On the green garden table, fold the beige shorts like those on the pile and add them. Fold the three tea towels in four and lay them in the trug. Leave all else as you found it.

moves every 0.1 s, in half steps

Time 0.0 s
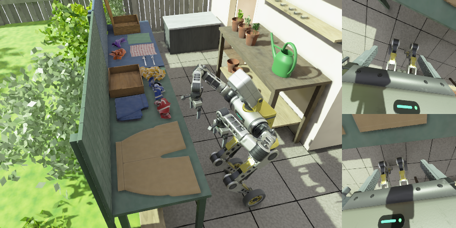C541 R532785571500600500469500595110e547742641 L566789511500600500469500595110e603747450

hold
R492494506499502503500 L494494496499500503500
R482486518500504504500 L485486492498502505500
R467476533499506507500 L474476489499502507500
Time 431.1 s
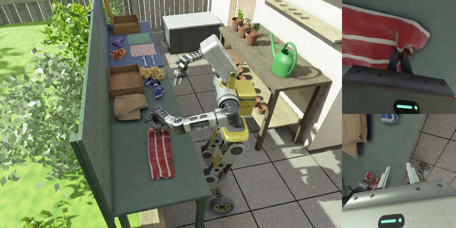C541 R504773643474597501576520562040e574731688 L466826564500600500498500600011e503751505

L500456487499496498500
L500452487
L501452484
L502454481500498500500
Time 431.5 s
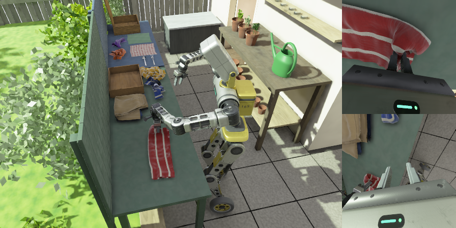C541 R504773643474597501576520562040e574730688 L466817561500600499496501600011e502747500

L501454479
L501456479499498498500
L502458477e498472474
L502458474e499470471
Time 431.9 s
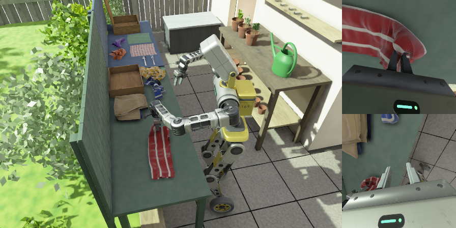C541 R504773643474597501576520562040e574730688 L467807556501600499495501600011e501742494

L501458472
L501460472
L502462470
L502462470
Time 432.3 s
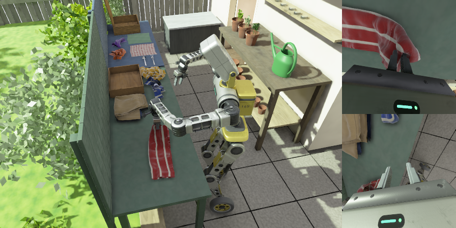C541 R504773643474597501576520562040e574730688 L467798550501600499495501600011e502737488

L501462468
L503464467
L503464467
L503464467
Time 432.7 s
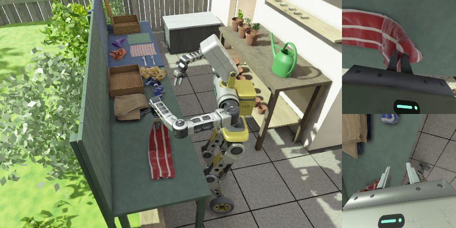C541 R504773643474597501576520562040e574730688 L468790543500600499495501600011e503733481

L503464467
L503464467
L503464467
L503464467499498503500
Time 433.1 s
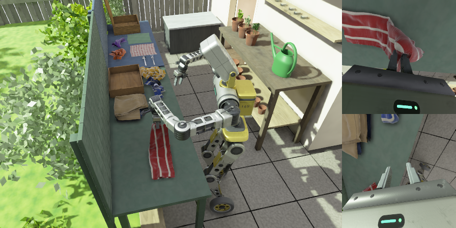C541 R504773643474597501576520562040e574730688 L468782536501600499495501600011e505730474

L503464467e511476474
L502464465499498503500
L502464465499498503500
L504466464499498503500
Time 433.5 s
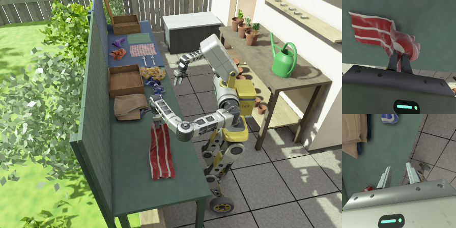C541 R504773643474597501576520562040e574730688 L469774528498600499493501600011e508725468

L504466464499498503500
L504466464499498503500
L504466464499498503500
L502466465499498503500
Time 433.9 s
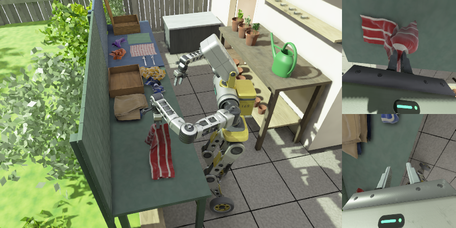C541 R504773643474597501576520562040e574730688 L470767520496600499492501600011e512722462

L504468464499498503500
L503468462499498503500
L503466462499498503500
L505468461499498503500
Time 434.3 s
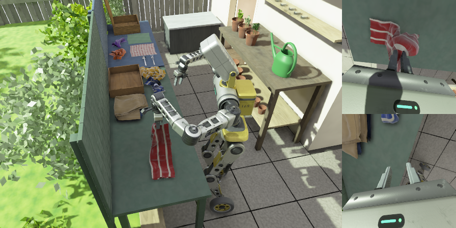C541 R504773643474597501576520562040e574730688 L470760512494600498491501600011e516720457

L504470464499498503500
L503476471
L502482479
L501490488
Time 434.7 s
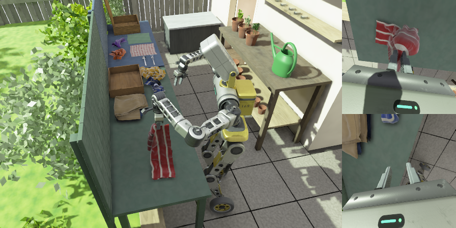C541 R504773643474597501576520562040e574730688 L471754506492600498490501599011e519719453

hold
hold
hold
hold
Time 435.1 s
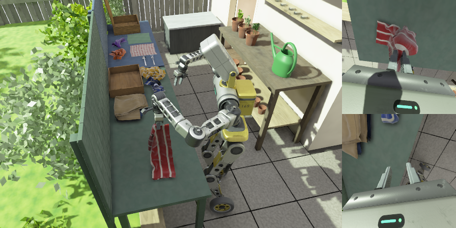C541 R504773643474597501576520562040e574730688 L471754505492600498490501599011e520718453

hold
hold
hold
hold
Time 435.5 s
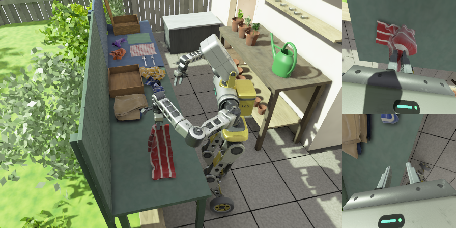C541 R504773643474597501576520562040e574730688 L471754505492600498490502599011e520718453

hold
hold
hold
hold
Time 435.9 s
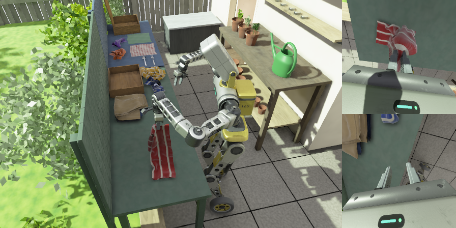C541 R504773643474597501576520562040e574730688 L471754506492600498490502599011e520718453

hold
hold
hold
hold
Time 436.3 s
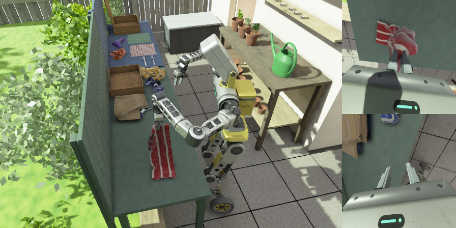C541 R504773643474597501576520562040e574730688 L471754506492600498490502599011e520718453

hold
hold
hold
hold
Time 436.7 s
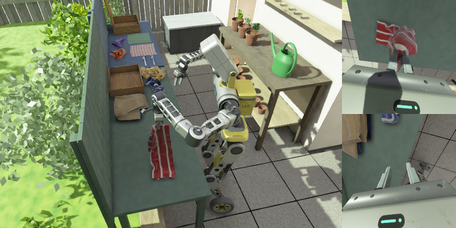C541 R504773643474597501576520562040e574730688 L471754506492600498490502599011e520718453

hold
hold
hold
hold
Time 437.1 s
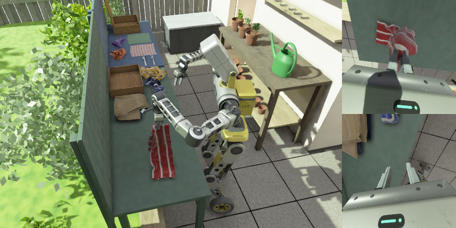C541 R504773643474597501576520562040e574730688 L471754506492600498490502599011e520718453

hold
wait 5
L498500501 B500500501
R499500498 L499500503 B500500503
R495500496500498500500 L497500504 B500500506
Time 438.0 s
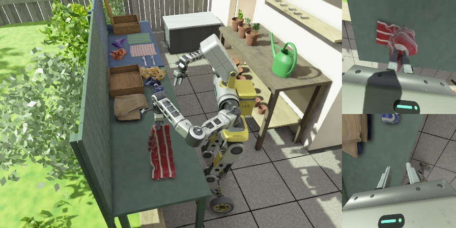C541 R503773642474597501576520562040e573730688 L471754505492600498489502599011e520718453

R495500494 L498500505 B500500508
R495500494500498500500 L496500509500502500500 B500500510
R495500494 L495500512501504502500e496494506 B500500511
R494500496500498500500 L492500515501504502500e494492510 B500500513
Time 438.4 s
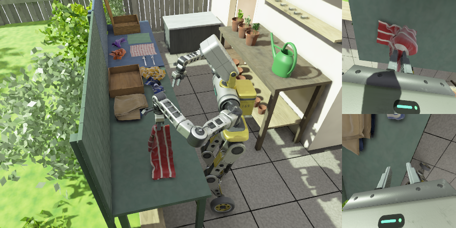C541 R500773638474597500573520566040e567732687 L472754504492600498488501599011e522718452

R495500496 L491498518500504500500 B500500515
R495500494500498500500 L490500521500504500500 B500500517
R495500494 L491500522500506500500 B500500519
R495500496500498500500 L489500526500506500500 B500500520
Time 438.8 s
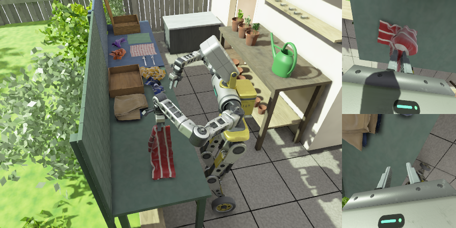C541 R494773632474597498568520570040e559733685 L473754502492600498486501599011e524717452

R497500495 L488500529500508500500 B500500521
L485500532500508500500 B500500522
R498500496500498500500 L483500533500508500500 B500500523
R498500496 L484500535500508500500 B500500524
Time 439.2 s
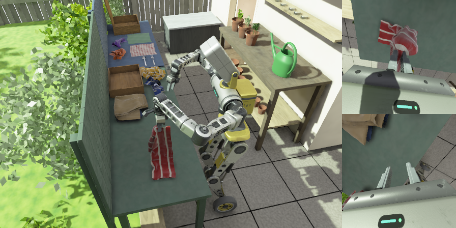C541 R489773625474597496562520576040e549734682 L473754501492600498486501599011e527717453

R498500496 L485500537500508500500 B500500524
L483500538500510500500 B500500524
L482500539498510501500 B500500524
L482500539498508501500 B500500524
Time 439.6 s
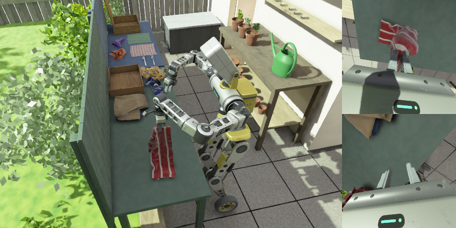C541 R484773617475597494557520580040e539734679 L473754501492600497485502599011e529716455

L483500538500508500500 B500500523
R501500502 L483500536501510502500 B500500522
L483500536501510502500e482492527 B500500521
R502500504 L483500538500508500500 B500500520
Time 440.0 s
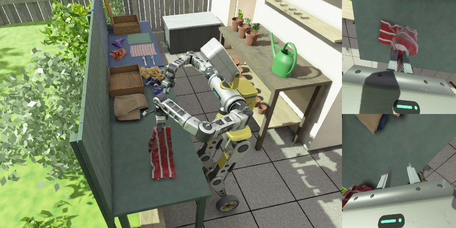C541 R481773610475597493551520584040e532734675 L473754501492600497486502599011e532716457

L484498535500508500500 B500500519
R502500504500502500500 L485500532500508500500 B500500518
R502500504 L486500530500508500500 B500500516
R503500505 L488500529500506500500 B500500514
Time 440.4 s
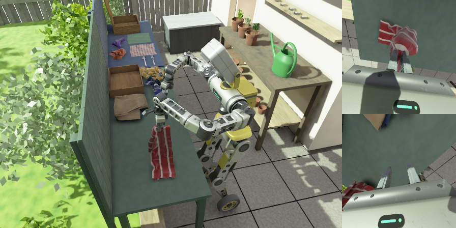C541 R478773605475597492548520586040e526733673 L473754502492600497486502599011e533715460

R503500505 L489500526500506500500 B500500513
R504500507500502500500 L490500523500506500500 B500500511
R502500508 L490500521500506500500 B500500508
R502500508500502500500 L491500518 B500500506
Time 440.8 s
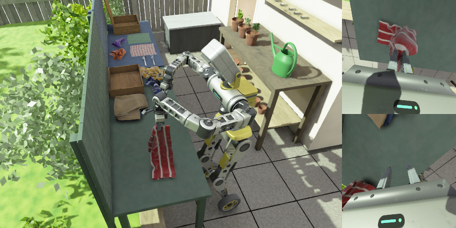C541 R478773603476597491546520587040e524732671 L472754503492600497488502599011e533715463

R504500507 L494500514500502500500 B500500504
R504500507500502500500 L497500511500502500500
R504500507 L497500508500502500500
R503500505500502500500 L496500506500502500500
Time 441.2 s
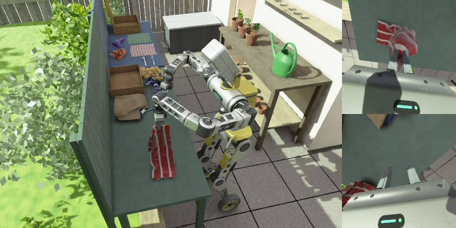C541 R478773604475597491547520586040e525731672 L472754505492600497489502599011e533715465

R502500504 L497500504
hold
R501500502
hold
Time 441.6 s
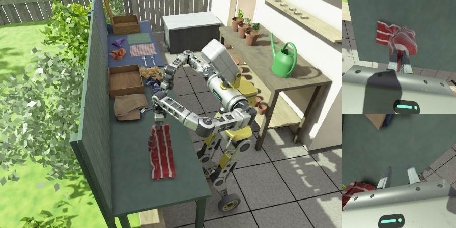C541 R478773605475597491547520586040e526731672 L471754505492600497489502599011e532715465

hold
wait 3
R500496491499494503500 L497498499500496500500
R498492479496484506500 L496496497500490500500
R498486465496476509500 L494492496501486502500
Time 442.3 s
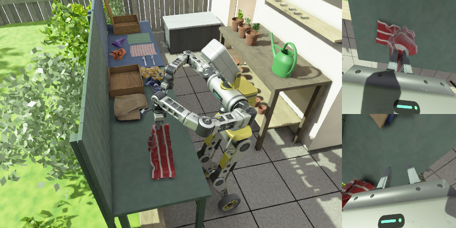C541 R478773603474596489542521588040e525731672 L471754505492600497486502599011e532715465

R499482458494470510500 L491490496501482502500
R499480454493466513500 L490490494503480501500
R497482454493466513500 L490490494503480501500
R497482454493466513500 L490490494501480502500
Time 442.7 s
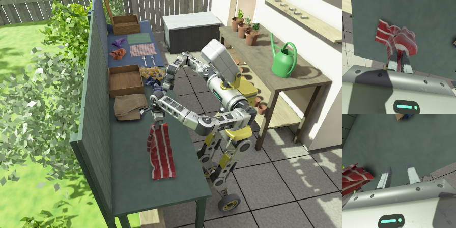C541 R478769593470593478518528594040e522733670 L469752504492600498472500596011e532714467

R498482456493466513500 L490492494501480502500
R499482455493466513500 L493492495501480502500
R499482455492466511500 L493492495502480504500
R498484456492466511500 L494492496502480504500
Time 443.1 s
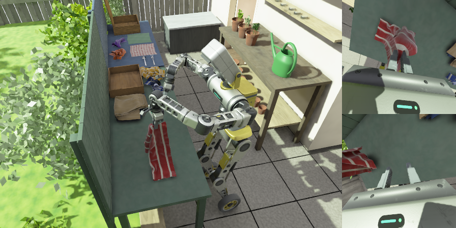C541 R477765584469588465491534594040e519735668 L467750503491600497458499591011e532713467

R497486459491468514500 L494492496503480501500
R498486461491468514500 L494494496503480501500
R498486461493468513500 L494496496501480502500
R496486462496470518500 L494496496501482502500
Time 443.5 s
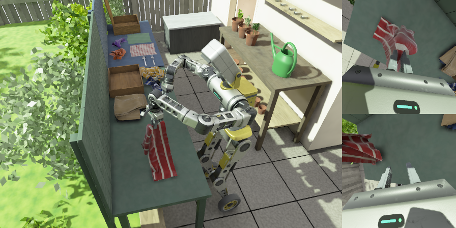C541 R477762575471583453465537586040e516737666 L466749502490599497445497583011e531713468

R496486462497474524500 L494496496501484502500
R494486462496478527500 L494496496501486502500
R494486462497480529500 L495496496501488502500
R493488465498482530500 L495496496502488499500
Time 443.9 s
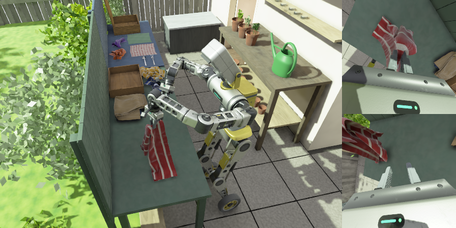C541 R476759567464576445444530577040e513739663 L465748501489599497436496577011e531712469

R493488465499482532500 L495496496502488499500
R493488465498482530500 L495498498501488502500
R493486465498482530500 L495498498501488502500
R493486465498480530500 L495498496501488502500
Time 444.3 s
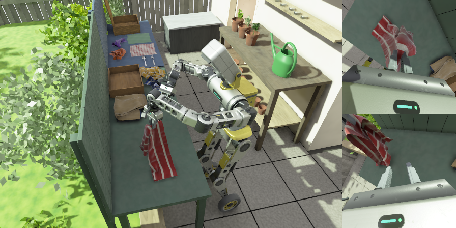C541 R474756559456565439428515568040e510742661 L463747500489599497429494570011e531712470

R493486465496480531500 L495496496501488502500e501490502
R493488465496482531500 L496496497501486502500
R494488467499482532500 L496496497501488502500
R494488467499482532500e493506495 L496498497500488500500
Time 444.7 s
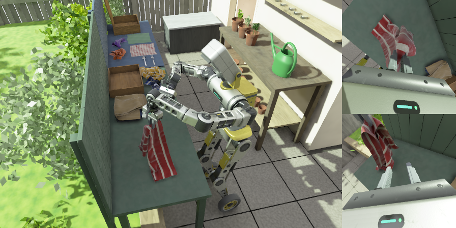C541 R473753552451553431418498557040e508745658 L463747500488599496423493563011e531711470

R494486467498482530500e493508490 L496498497500488500500
R495486469498482530500e495512494 L497498499501488502500
R495488469498480530500 L496498497501488502500
R495490469496480531500 L496498497501488502500
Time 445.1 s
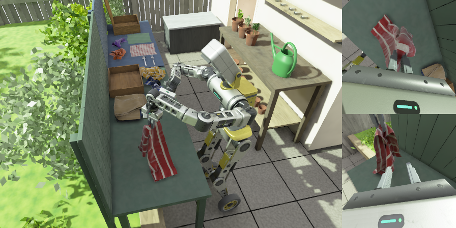C541 R472750544451540423413479545040e507746656 L462746499488599496417492556011e531710470

R495490469496482531500 L496498497501488502500
R496490471498482530500 L498500496501488502500
R493490470498482530500 L498500496500488500500
R494490471498482530500 L499500498502488499500
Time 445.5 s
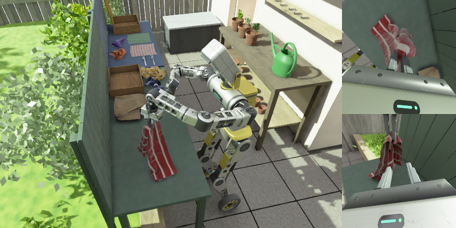C541 R471748538454527415415460533040e506749654 L461746498487599495413491548011e531710471

R495492473498482530500 L497498499501488502500
R498494479498484526500 L499498498501490502500
R499496485498490519500 L499500498500492500500
R498498492
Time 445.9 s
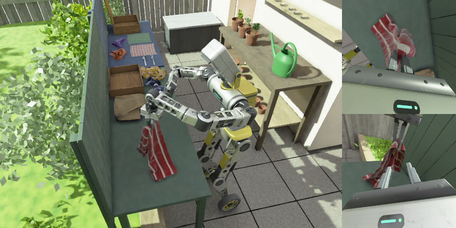C541 R470747533459518410421444525040e504751652 L461746498487599495409490541011e531710471

R499500498499498503500
hold
hold
hold
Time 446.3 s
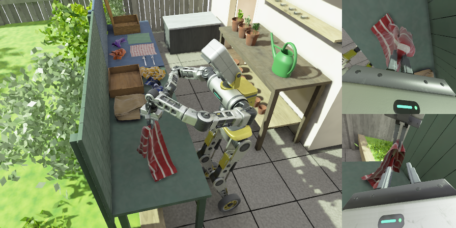C541 R470747533460517410421443524040e504751652 L461746498487599495409491541011e531710471

hold
hold
hold
hold
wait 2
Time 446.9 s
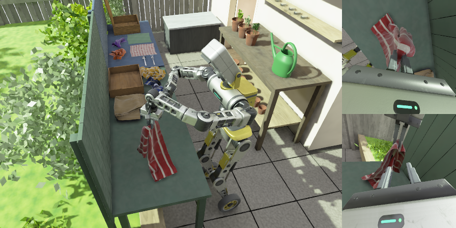C541 R470747533460517410421443524040e504751652 L461746498487599495409491541011e531710471

hold
hold
R497502495498498496494
R494506488496494493500
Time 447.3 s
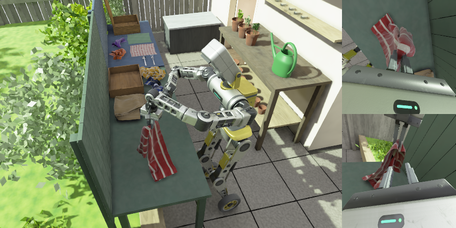C541 R469747532461517409420445524034e504751652 L461746498487599495409491541011e531710471

R491510482492492488500
R489514479488490486500
R488516477488488486500
R488514477488488486500
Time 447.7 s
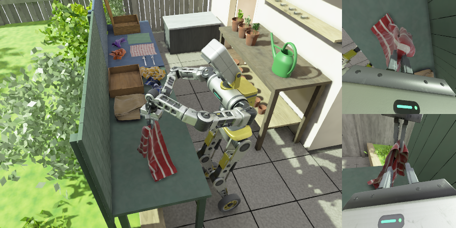C541 R467750527470513405413455521034e502750649 L461746498487599495409491541011e531710471

R488514477488486486500
R490512476488486486500
R486512478488490486500
R485512480488492486500e471436470
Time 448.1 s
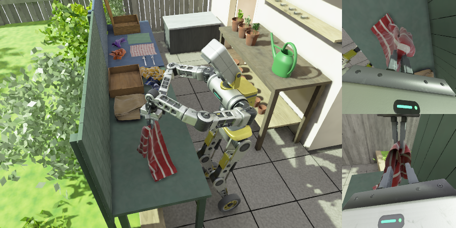C541 R464753522480507402407467517034e496740645 L461746498487599495409491541011e531710471

R488512486492492488500e478450475
R494510488495492491500
R498506492497494495500
R501502497
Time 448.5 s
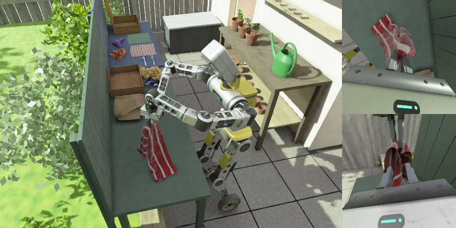C541 R463754520485504401405472513034e493732640 L461746498487599495409491541011e531711472

hold
hold
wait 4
R498500492500500500497
R497502481500502500497
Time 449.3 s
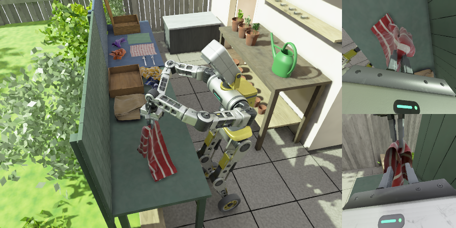C541 R463754520485504401405472513033e492732640 L461746498487599495409491541011e531711472

R495502469
R494504462
R493504461
R493504461
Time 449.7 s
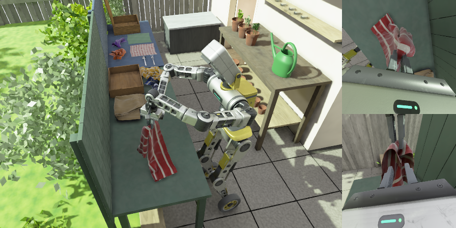C541 R462755512484504401405472514031e490737634 L461746498487599495409491541011e531711471

R493502470
R495502478
hold
R500500496
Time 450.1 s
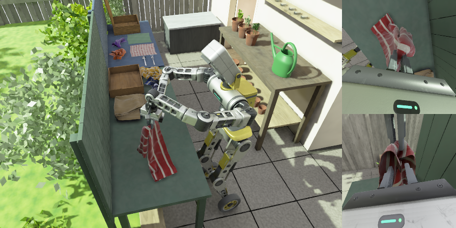C541 R461756507484504401405472514031e488739629 L461746498487599495409491541011e531711472

hold
R500500500500500500484
hold
hold
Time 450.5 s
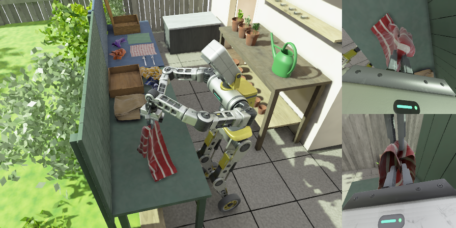C541 R461755507484504401405472514015e488739629 L461746498487599495409491541011e531711471

hold
R500500500500500500485
hold
hold
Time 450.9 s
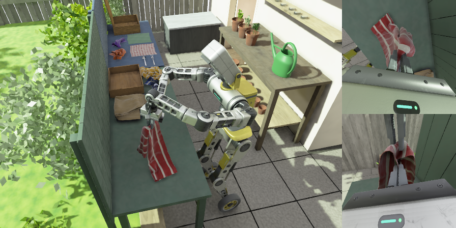C541 R461755507484504401405472514002e488739629 L461746498487599495409491541011e531711471

hold
hold
hold
L500500500500500500529
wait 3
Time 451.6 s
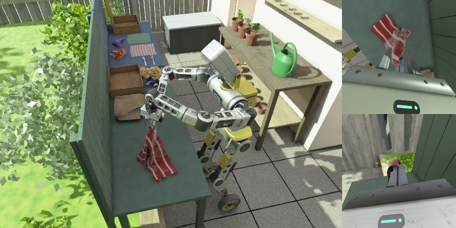C541 R461756507484504401405472514002e488739629 L461746498487599495409491541040e531711471

hold
hold
R499500503 L500494500
R498500505 L500484500
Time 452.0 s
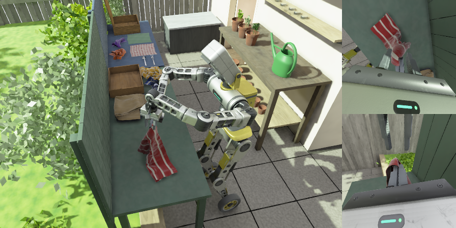C541 R461756507484504401405472514002e488739629 L461746498487599495409491541040e531711472

R498498510502504504500 L502474499501502502500
R498494514507508510500 L504468494499506503500
R498488521512510514500 L508466485498510505500
R496480527515512517500 L512468476498512505500
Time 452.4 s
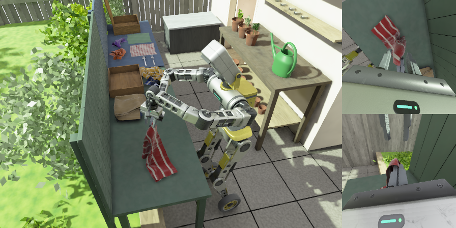C541 R460754510479507402408466517002e491747633 L462739497485599495411489545040e532708471

R494472528514514518500 L515470468500510504500
R491466527514516518500 L517474464499510503500
R492462524514514518500 L517480462499510503500
R495460521514514518500 L518484461500510504500
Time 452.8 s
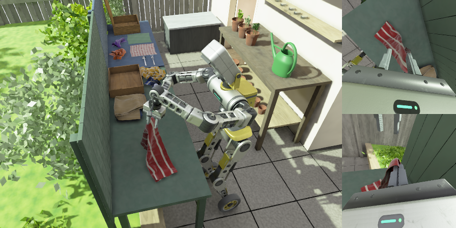C541 R459748516468515407415452522002e494753636 L465734489482598496415487552040e536706464

R495460516513514516500 L519490463498512505505
R495462512513514511500 L518496466496518506500
R493464508514512509500 L516502469497520508500
R495464507514512506500 L517504467498522510500e533506456
